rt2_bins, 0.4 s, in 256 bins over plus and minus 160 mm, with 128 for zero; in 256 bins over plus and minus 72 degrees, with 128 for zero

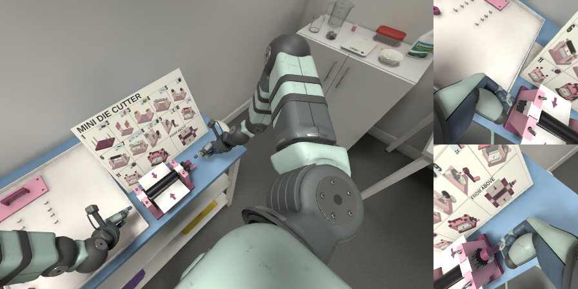R 430 -270 82, 26 88 -39, 48 -47 -74, 0, tips 18 37 68, 15 39 104, 5 37 62, -9 34 56. L 434 16 89, 22 -85 -49, -53 -52 67, 0, tips 18 -36 68, 15 -37 104, 5 -36 63, -9 -34 56. Base. Head -45 56. Camera 105 -53 740, 39 -39 -83, -71 -71 0

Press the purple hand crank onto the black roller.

0 128 128 128 128 128 128 255 128 128 128 128 128 128 128 128 128 128 128 128 129 121 125 126 129 131 255 128 128 128 128 128 128 128 128 128 128 128 128 128 128 128 128 128
